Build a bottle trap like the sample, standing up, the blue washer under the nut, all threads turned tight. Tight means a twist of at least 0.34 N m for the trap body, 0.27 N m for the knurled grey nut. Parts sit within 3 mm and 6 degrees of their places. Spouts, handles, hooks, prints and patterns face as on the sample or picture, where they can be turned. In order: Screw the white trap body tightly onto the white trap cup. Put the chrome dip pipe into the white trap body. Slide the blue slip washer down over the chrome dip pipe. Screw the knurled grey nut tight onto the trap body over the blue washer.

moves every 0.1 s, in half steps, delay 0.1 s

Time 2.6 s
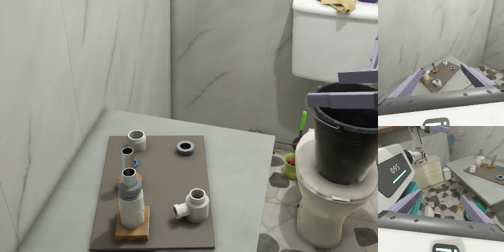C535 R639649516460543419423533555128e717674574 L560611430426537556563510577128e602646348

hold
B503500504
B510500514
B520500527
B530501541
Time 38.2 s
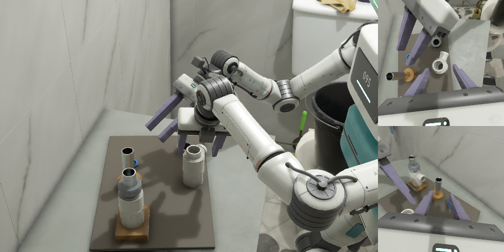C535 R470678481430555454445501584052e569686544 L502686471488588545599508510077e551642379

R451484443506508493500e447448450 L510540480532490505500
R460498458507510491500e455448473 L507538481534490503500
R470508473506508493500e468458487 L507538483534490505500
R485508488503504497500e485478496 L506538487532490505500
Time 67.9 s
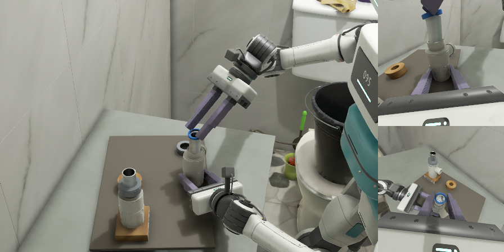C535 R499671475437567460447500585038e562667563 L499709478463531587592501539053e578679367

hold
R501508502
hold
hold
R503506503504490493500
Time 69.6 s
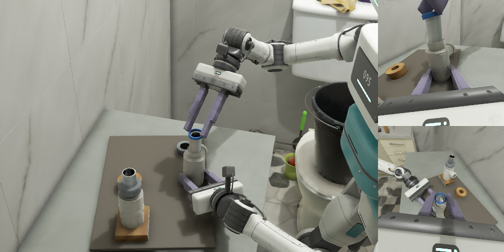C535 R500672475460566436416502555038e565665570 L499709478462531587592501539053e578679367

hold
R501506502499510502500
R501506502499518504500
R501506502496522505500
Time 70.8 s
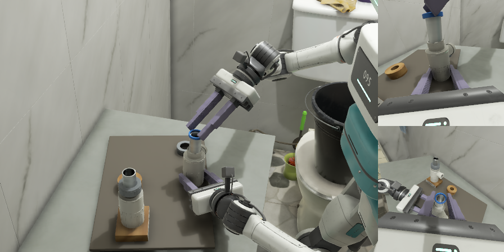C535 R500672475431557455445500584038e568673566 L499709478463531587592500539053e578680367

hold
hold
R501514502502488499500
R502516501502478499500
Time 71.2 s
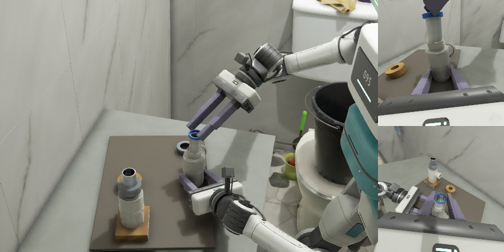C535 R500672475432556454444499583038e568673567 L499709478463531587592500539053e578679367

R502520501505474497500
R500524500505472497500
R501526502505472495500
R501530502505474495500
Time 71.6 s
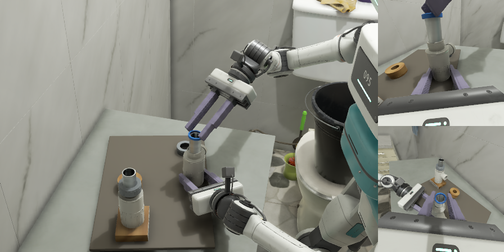C535 R500672475441555441428498570037e571670572 L499709478462531587592501540053e578679367

R501530502505484495500
hold
hold
R499528502511500489500
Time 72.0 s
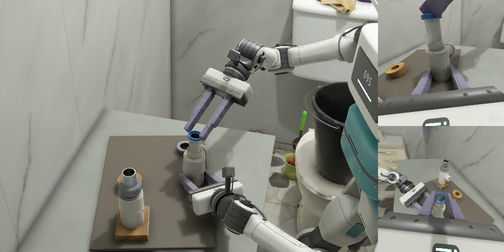C535 R500672474445555437424498564037e571670574 L499709478462531587592501540053e578679367

R498528501515500481500
R498528501516500479500
R497528503514500481500
hold
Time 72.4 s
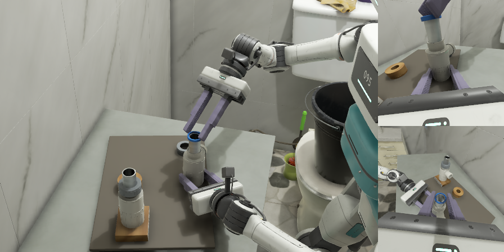C535 R499673474451564441423500564037e566666570 L499709478462531587592500539053e578679367

R499526504
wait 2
R499528504
R499530504503500497500
R499534504502500499500
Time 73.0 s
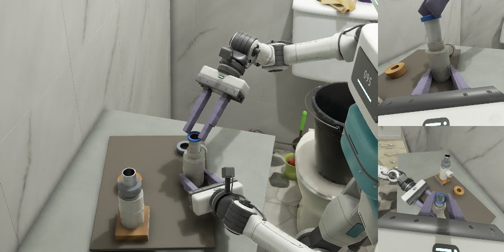C535 R499673474452565441423501564037e565665570 L499709478462531587592500539053e578680367

R499536504
R499536504505502495500
hold
hold
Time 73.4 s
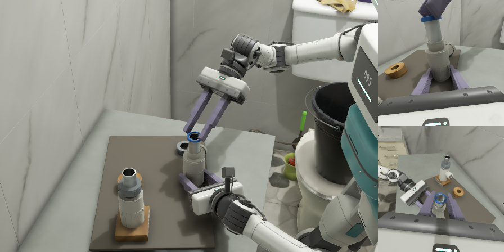C535 R499673474450562440423500564037e567667571 L499709478462531587592500539053e578680367

hold
R499536502508484492500
R500536500508470492500
R500534500508464492500
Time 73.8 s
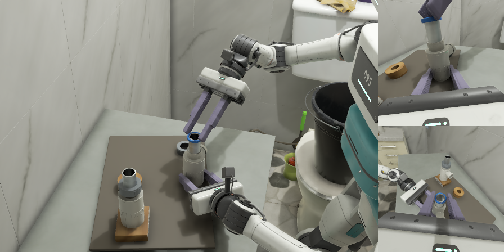C535 R499674474455563437418500558037e567666571 L499709478462531587592500540053e578679367

R500532500508464494500
R500530500507464496500
R502530501505462497500
R502528501505462497500
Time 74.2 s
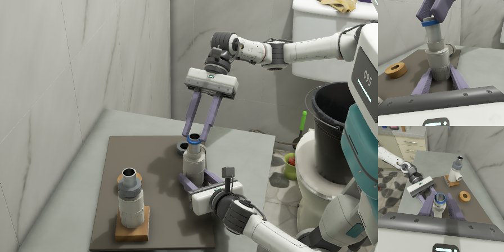C535 R499675474474565428406500533037e564664569 L499709478462531587592500540053e578680367

R500528500505466497500
R500528500504478499500
hold
R500526500
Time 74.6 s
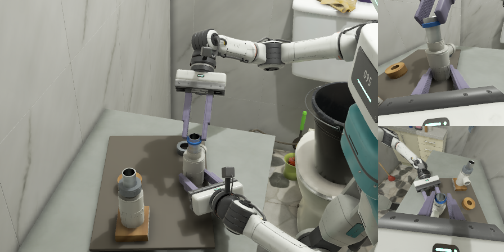C535 R500675474489564424401499514037e562662566 L499709478462531587592500540053e578680367

hold
R500526500505502497500
R498528501503516497500
R498532501503530497500
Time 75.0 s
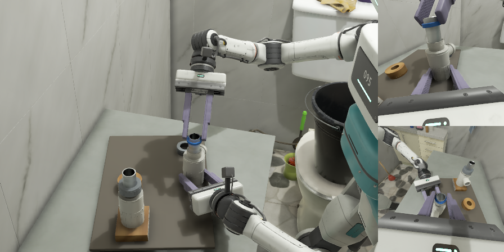C535 R500675473488564424401499516037e563663567 L499709478463531587592500539053e578680367

R498534501505536497500
R498534501505538495500
R498534501504538495500
R498536501504536495500
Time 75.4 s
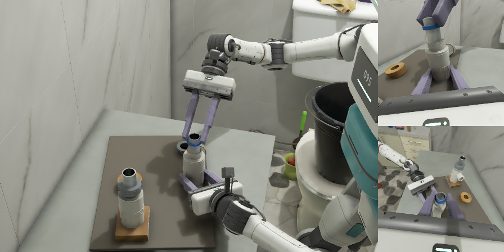C535 R499676474468564430409500541037e567665572 L499709478463531587592500539053e578680368

R499536502505536495500
R498536501505538495500
R499538504506538493500
R499538504504534493500
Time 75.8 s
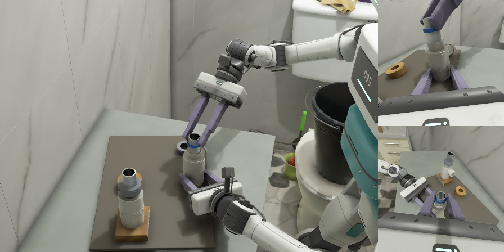C535 R499678474449563441424499565037e568668571 L499709478463531587592500539053e578680368

R499534502504522493500
hold
hold
R500532500504486495500
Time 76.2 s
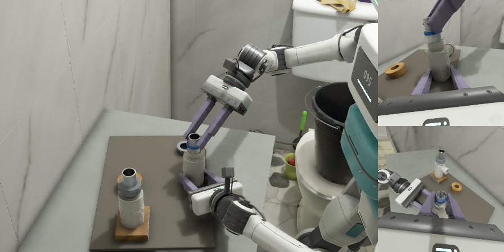C535 R499678474443563448433500574037e567669570 L499709478463531587592500539053e578680367

R502536501505470495500
R502536501505464495500
R502536501506462493500
R502536501506462493500
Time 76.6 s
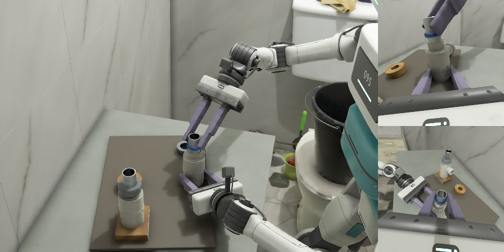C535 R499680474455563437419499558037e568666573 L499709478462531587592500540053e578680367

R502536501505464495500
R502538501505464497500
R502538501505464497500
R502538501507464496500
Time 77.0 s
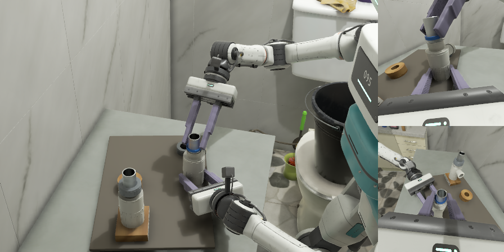C535 R499681473472563428407500536037e567666572 L499709478462531587592500540053e578680367

R502536501507466498500
R502532501505478497500
hold
hold
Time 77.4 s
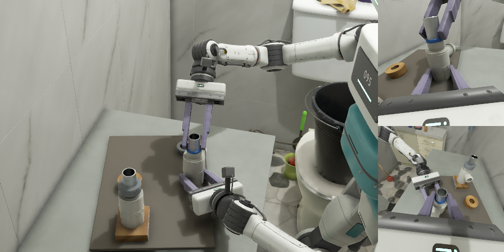C535 R500682473489563423401500515037e564664568 L499709478462531587592500540053e578680367

R502518501505498497500
R500508500502498499532
R500504500
R500502500
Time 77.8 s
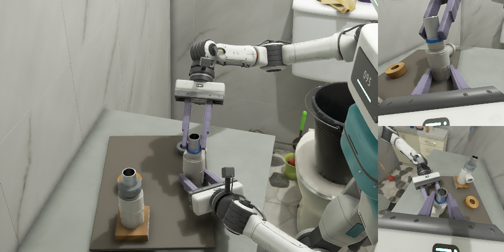C535 R500682473489563423401500514037e564664568 L499709478462531587592500540053e578679367

hold
R500500500500500500500
hold
hold
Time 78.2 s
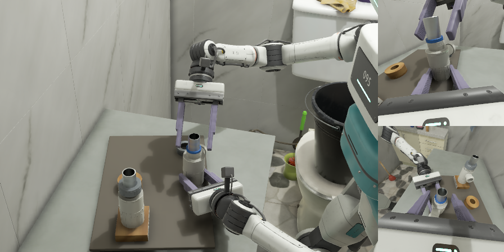C535 R500682473490563423401500514069e563664568 L499709478463531587592500539053e578679367

hold
hold
R503496513515496500500
R504492530529490502500
R502492544533488501500
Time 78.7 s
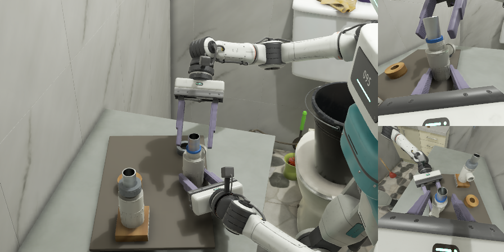C535 R500681476491569428401499511069e562662568 L499709478463531587592500539053e578679367

R499500556533488501500
R495514563533488501500
R492530568533490501500
R487544563535490501500
